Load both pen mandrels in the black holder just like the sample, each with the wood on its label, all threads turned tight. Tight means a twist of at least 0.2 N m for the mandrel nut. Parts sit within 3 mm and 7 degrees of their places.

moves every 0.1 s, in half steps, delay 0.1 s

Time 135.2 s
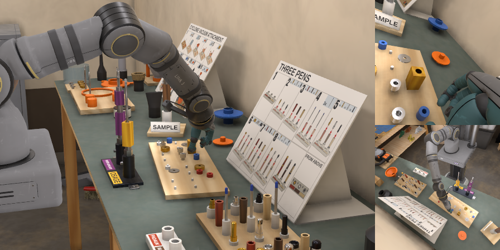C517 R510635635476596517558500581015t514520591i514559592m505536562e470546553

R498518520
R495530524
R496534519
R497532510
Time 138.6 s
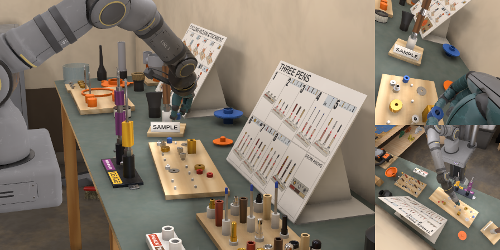C517 R495613639475596514544499590005t515526590i515549592m505536557e462530551

R410408500502466501500
R411408498502468501500
R412410499502468501500
R415414499502468501500
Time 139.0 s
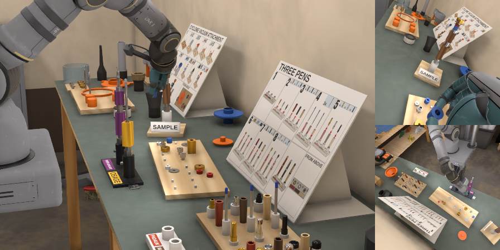C517 R480598639473596510527498596005t515526590i515549592m505536557e456521546

R424424500502472501500
R437436499502476501500
R451450500502482501500
R467466498499486502500e491492491
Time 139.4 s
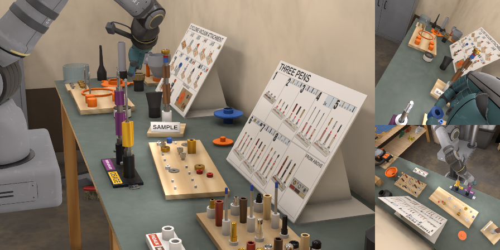C517 R467585639472596506511497599005t515526590i515549592m505536557e449515543

R483480500
hold
hold
hold
